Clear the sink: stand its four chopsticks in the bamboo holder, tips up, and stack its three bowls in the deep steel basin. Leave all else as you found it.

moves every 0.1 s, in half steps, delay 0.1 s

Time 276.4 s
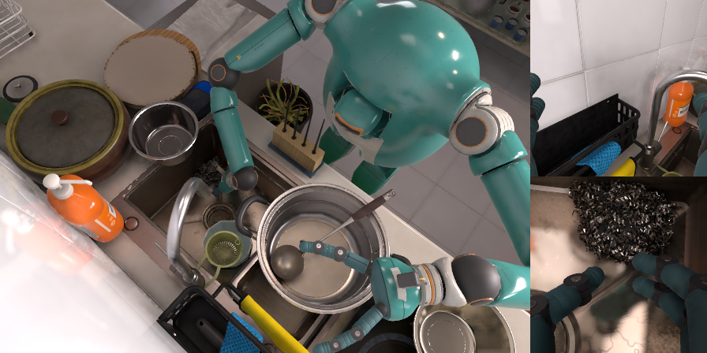C565 R472796380461586534554492584028t500477646i512522647m488522647e479710424 L527644267401506489490503599126t500575645i512426647m488426647e649679282

R502500499500502500500t500497500i500504500m500504500
R502500499500502500500t500492500i500508500m500508500
R500500500500502500500t500497500i500503500m500503500
R500500500500502500500t500493500i500507500m500507500
R500500500498502499500t500497500i500503500m500503500
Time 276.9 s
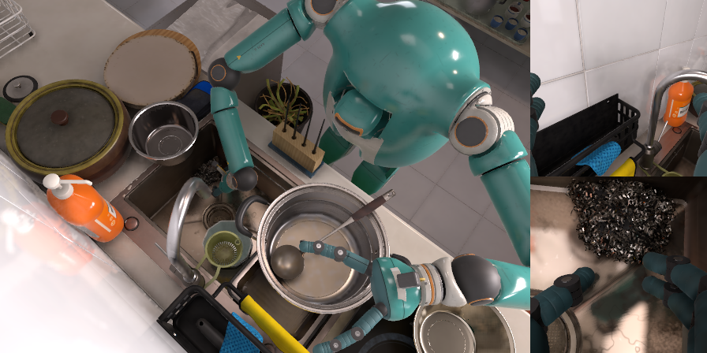C565 R472796380461586534555492583043t500469646i512529647m488529647e479710424 L527644267401506489490503599126t500575645i512426647m488426647e649679282

Rt500493500i500508500m500508500
R500500500500502500500t500497500i500503500m500503500
Rt500493500i500507500m500508500
R500500500500502500500t500497500i500503500m500503500
Rt500492500i500508500m500508500
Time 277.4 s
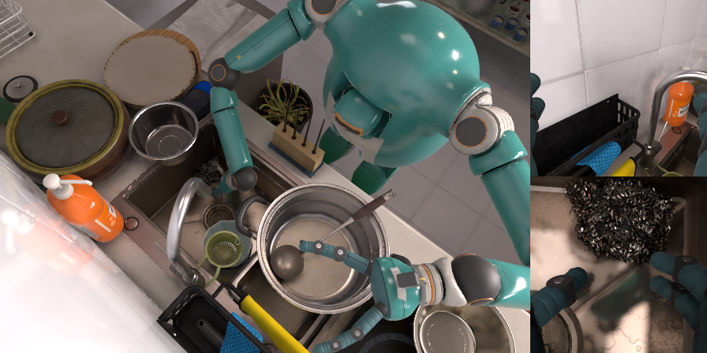C565 R473796380462586535557492582058t500462646i512537647m488537647e479710424 L527644267401506489490503599126t500575645i512426647m488426647e649679282

R500502500501502498500t500497500i500504500m500503500
Rt500492500i500508500m500507500
R502500501498502499500t500496500i500504500m500504500
Rt500493500i500507500m500507500
R500500500500502500500t500496500i500504500m500504500
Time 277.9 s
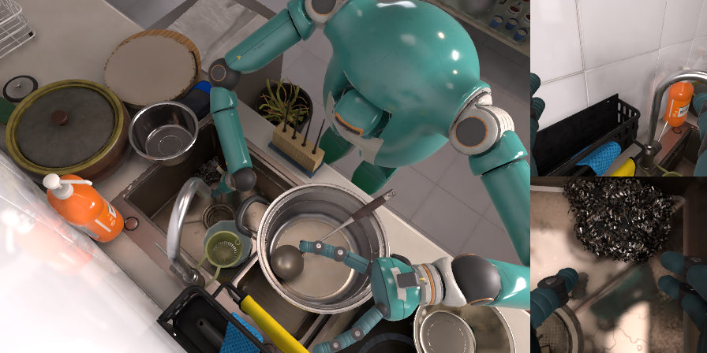C565 R473796380464586535558492581073t500454646i512545647m488544647e479710424 L527644267401506489490503599126t500575645i512426647m488426647e649679282

R501500498500502500500t500493500i500507500m500507500
R501500498500502500500t500496500i500504500m500504500
R498502501t500494500i500506500m500506500
R497506503500502500500t500497500i500503500m500503500
R494510506t500495500i500506500m500506500
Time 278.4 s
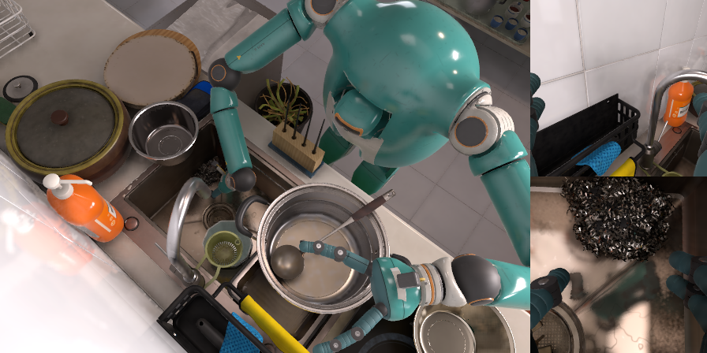C565 R473797380464586535559492580089t500446646i512552647m488552647e480711424 L527644267401506489490503599126t500575645i512426647m488426647e649679282

R493512508t500498500i500503500m500503500
R491514510t500496500i500504500m500505500
R491514510
R491510508
R494506505
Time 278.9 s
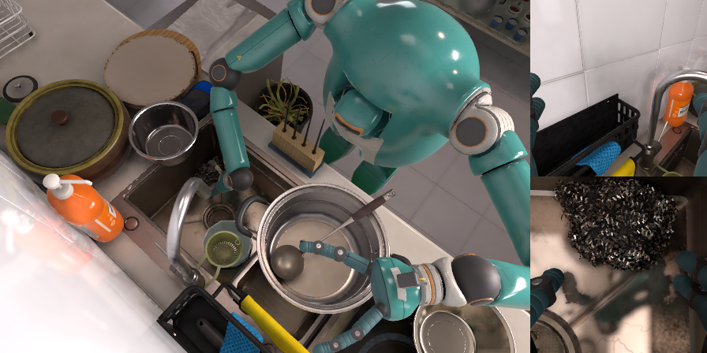C565 R470800383464586536560492580099t500442646i512557647m488558647e480712425 L527644267401506489490503599126t500575645i512426647m488426647e649679282

hold
hold
hold
R499500502
R497500503
R494500505
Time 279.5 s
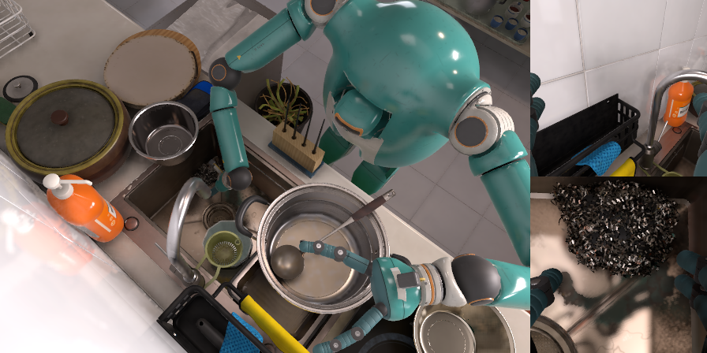C565 R470801383464586535560492580099t500441646i512557647m488558647e480712426 L527644267401506489490503599126t500575645i512426647m488426647e649679282

R492500506
R491500508
R491500508
R491502508
R491502508
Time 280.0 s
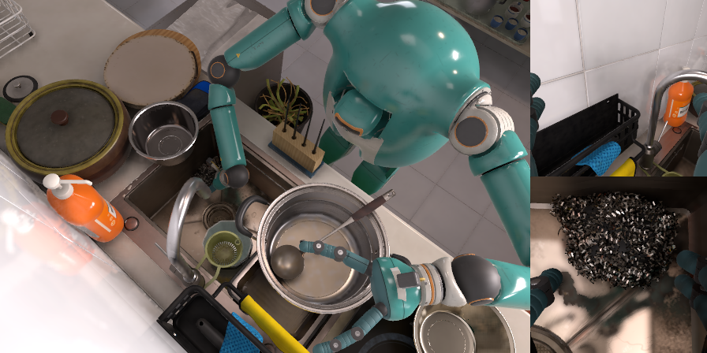C565 R468801385464586535560492580099t500441646i512557647m488558647e479711427 L527644267401506489490503599126t500575645i512426647m488426647e649679282

R491500508
R491500508
R491500508
R491500508
R491500508
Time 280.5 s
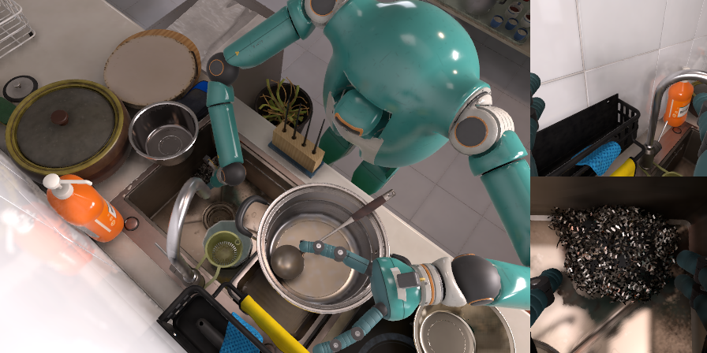C565 R465801387464586536560492580099t500441646i512557647m488558647e478711429 L527644267401506489490503599126t500575645i512426647m488426647e649679282

R491502508
R491502508
R489500507
R489500507
R492500506
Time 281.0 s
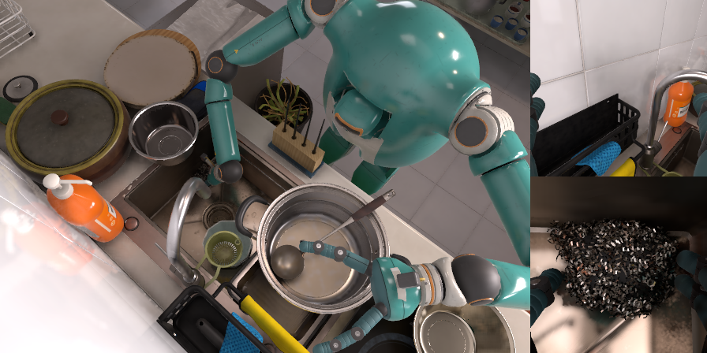C565 R463801389464586535560492580099t500441646i512557647m488558647e477710431 L527644267401506489490503599126t500575645i512426647m488426647e649679282

R494502505
hold
R499500502
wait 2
Rt500506500i500496500m500496500
Rt500513500i500489500m500489500
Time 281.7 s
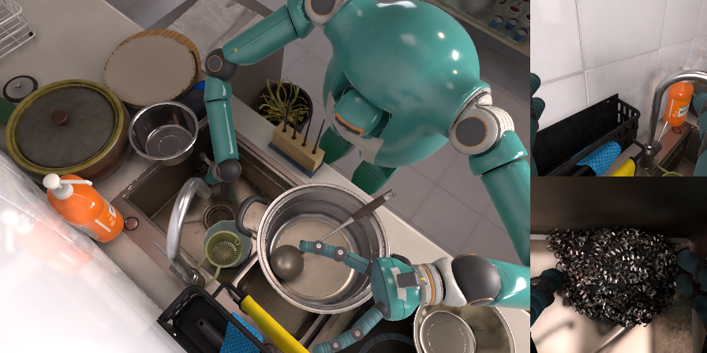C565 R462801390464586535560492580098t500442646i512557647m488558647e477710432 L527644267401506489490503599126t500575645i512426647m488426647e649679282

hold
Ri500489500m500489500
Ri500491500m500496500
Rt500504500i500496500m500496500
Rt500506500i500496500m500496500
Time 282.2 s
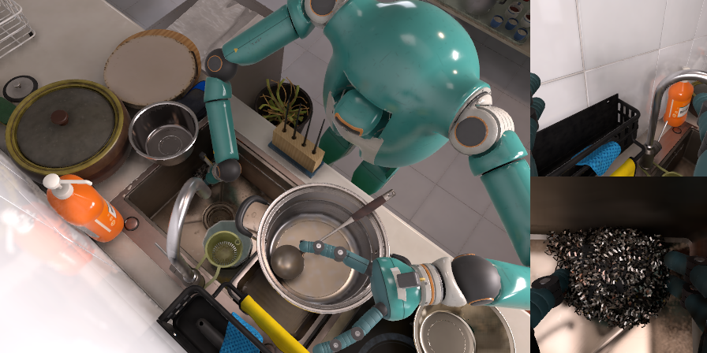C565 R462801390464586536560492580077t500452646i512546647m488547647e477710432 L527644267401506489490503599126t500575645i512426647m488426647e649679282

Rt500502500i500496500
Rt500503500m500496500
Rm500496500
Rt500504500i500496500m500496500
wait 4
Rt500502500i500499500m500499500
Rt500505499i500496499m500496499
Rt500509499i500493499m500493499
Rt500510499
Rt500510500i500492500m500492500
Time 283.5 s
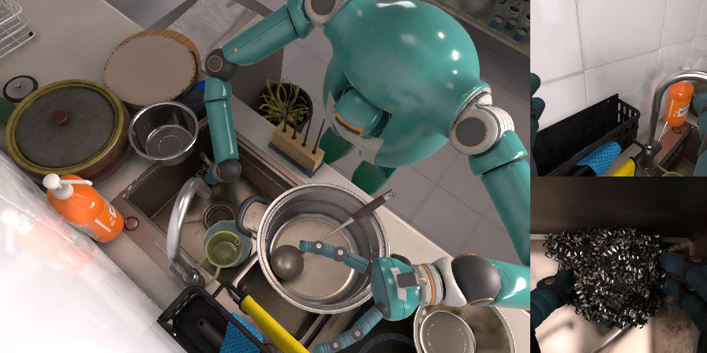C565 R462801390464586535560492580067t500457645i512541646m488541646e477710432 L527644267401506489490503599126t500575645i512426647m488426647e649679282

Rt500510500i500492500m500492500
hold
Rt500506500
Rt500503500i500496500m500496500
hold
R502498499t500502499i500497500m500497500
R506496495i500497500m500497500
R511492491
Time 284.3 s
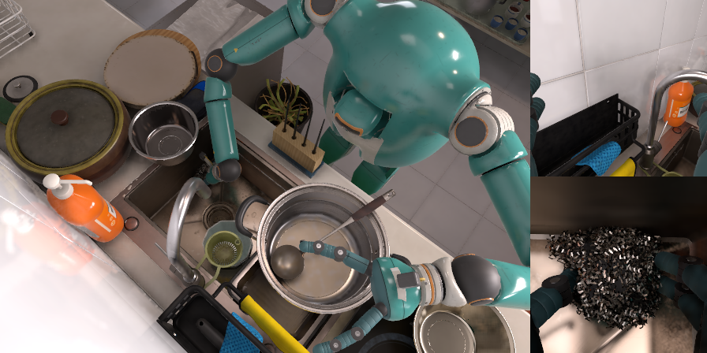C565 R462801390464586535560492580064t500458646i512539647m488539647e477710431 L527644267401506489490503599126t500575645i512426647m488426647e649679282

R517492484t500503500m500497500
R524494478i500498500
R529496475m500497500
R529500475
R526502477
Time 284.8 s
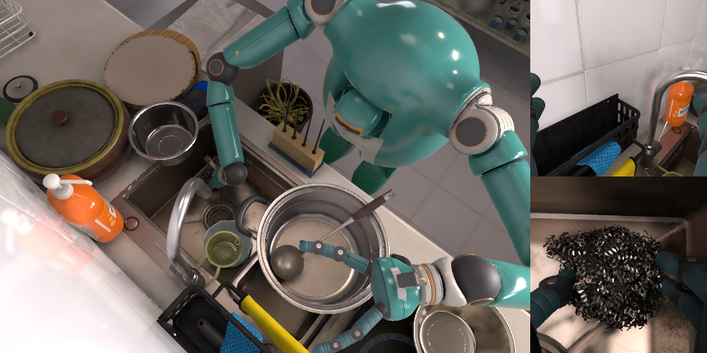C565 R468799385464586535560492580066t500457646i512539647m488539647e479711427 L527644267401506489489503599126t500575645i512426647m488426647e649679282

R520504483
R514506488
R509508492
hold
R502502501
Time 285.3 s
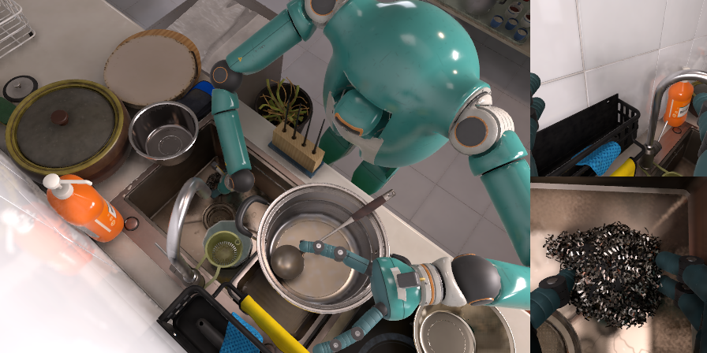C565 R472801381464586536560492580066t500457646i512540647m488540647e481713424 L527644267401506489490503599126t500575645i512426647m488426647e649679282

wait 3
Rt500503500i500498500m500498500
Rt500501500i500501500m500501500
Rt500499500i500503500m500503500
Rt500499500i500503500m500503500
Ri500502499m500502499
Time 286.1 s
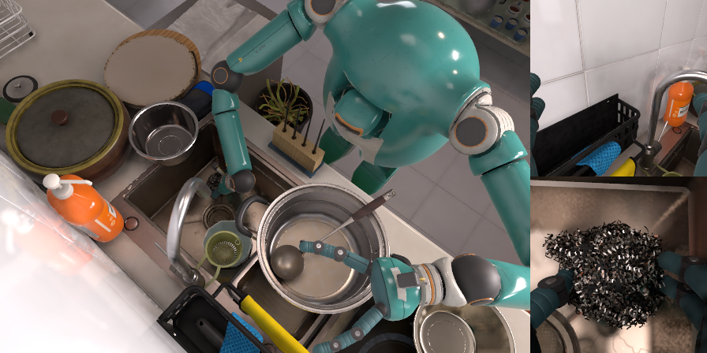C565 R472801381464586535560492580072t500454646i512543647m488543647e481713424 L527644267401506489490503599126t500575645i512426647m488426647e649679282

Rt500499499i500502499m500503499
Rt500498499i500503499m500504499
Rt500499500
Rt500496500i500505500m500506500
Rt500496500m500503500
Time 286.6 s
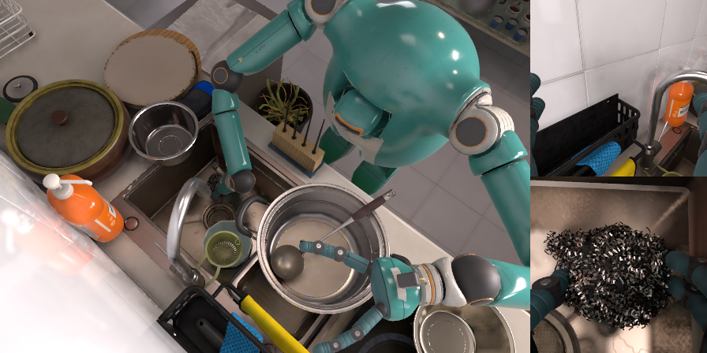C565 R472801381464586535560492580082t500450645i512549646m488549646e481713424 L527644267401506489490503599126t500575645i512426647m488426647e649679282

Ri500504500m500501500
Rt500499500i500500501
Rt500498500i500501500m500502500
Rt500499500
hold
Ri500499500
R501496498t500497500i500502500m500503500
R501492498498500499500
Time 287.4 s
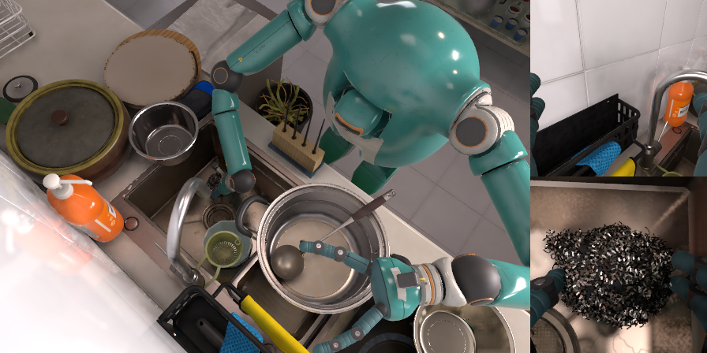C565 R473801381464586535560492580089t500446645i512553646m488553646e481713424 L527644267401506489490503599126t500575645i512426647m488426647e649679282

R499482496498498499500
R500472494496496499500t500501500i500499500m500499500
R504460487494492498500t500503500m500498500
R505450483490490497500m500499500
R505442476487486496500m500498500
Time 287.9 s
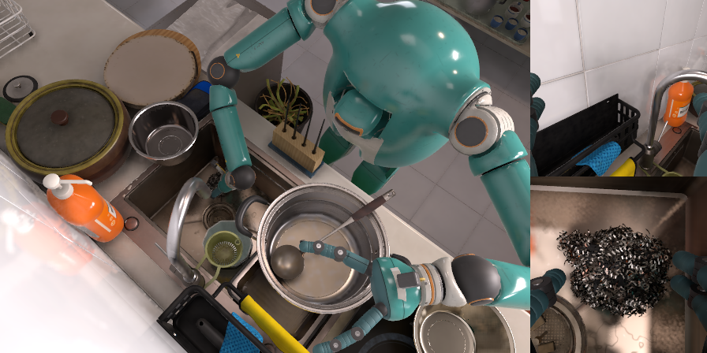C565 R473794379464588531556494583090t500446645i512553646m488553646e477708426 L527644267401506489490503599126t500575645i512426647m488426647e649679282

R504440472483480495500t500511501i500492501m500492501
R508446467480478492500t500503500i500495500m500495500
R509450465478476491500t500502500i500495500m500495500
R511458466477474493500t500499500i500496500m500496500
R511464464477474493500t500502500i500495500m500495500
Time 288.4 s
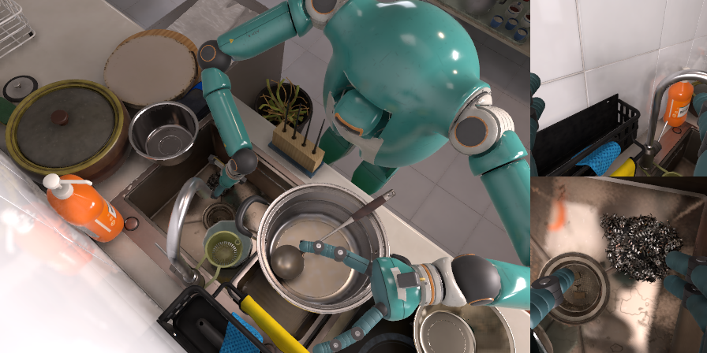C565 R475779370466594507539507592079t500451645i512547647m488547647e471699433 L527644267401506489490503599126t500575645i512426647m488426647e649679282

R513470464477474493500i500495500m500495500
R511474464475474492500t500504500i500495500m500495500
R512482462475474492500t500503500i500495500m500495500
R514488460476474490500t500504500i500495500m500495500
R514496462478474491500t500509500i500495500m500495500
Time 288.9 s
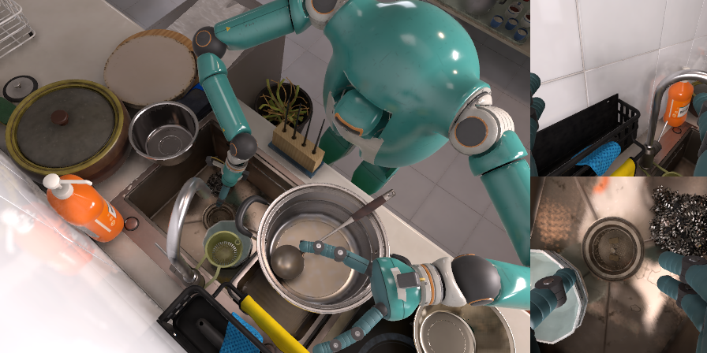C565 R478772359474594479517526595069t500455646i512541647m488541647e469696439 L527644267401506489490503599126t500575645i512426647m488426647e649679282

R512504462477476493500t500505500i500495500m500495500
R509512465481480494500t500505500i500495500m500495500
R507516471485484495500t500505500i500495500m500495500
R505520476489488496500i500495500m500495500
R504522480492492498500t500506500i500495500m500495500
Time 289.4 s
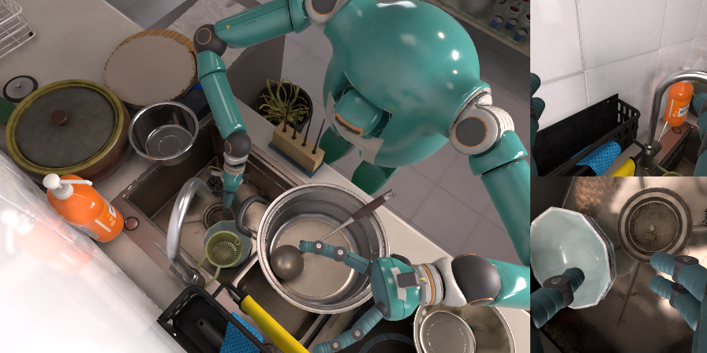C565 R481775349485590459501541591054t500463646i512534647m488534647e470699441 L527644267401506489490503599126t500575645i512426647m488426647e649679282

R502518486496496499500t500505500i500495500m500495500
R500512492498498499500t500505500i500495500m500495500
R499506496t500505500
Rt500509498i500493498m500493498
Rt500501500i500499500m500499500
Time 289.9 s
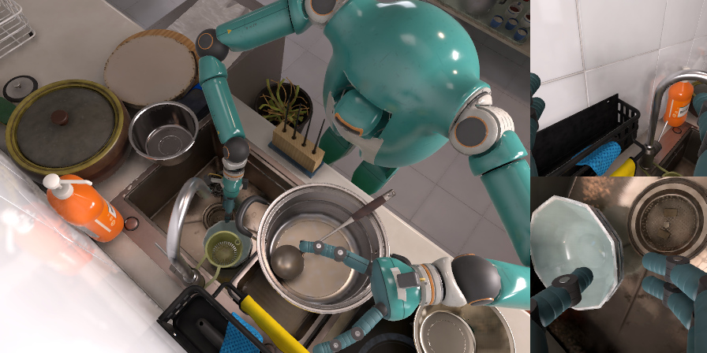C565 R482778346487589456499544590040t500470646i512527647m488527647e471701440 L527644267401506489490503599126t500575645i512426647m488426647e649679282

Rt500501500
hold
R501506498
R502516494i500499500m500499500
R502528488t500503499i500497499m500498499
R503538482t500509498i500492498m500492498
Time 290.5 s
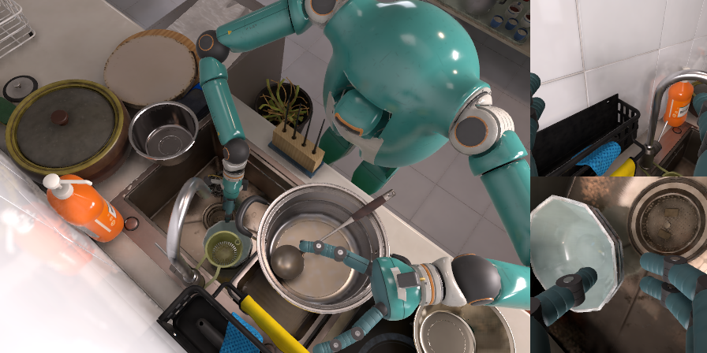C565 R482780346487589456499544590036t500473645i512526647m488526647e472703438 L527644267401506489489503599126t500575645i512426647m488426647e649679282

R502544480t500502500i500499500m500499500
R500542479t500510497i500492498m500492498
R499532483t500499501i500500501m500500501
R502522488t500507498i500494499m500494499
R500512494t500497502i500502501m500502501
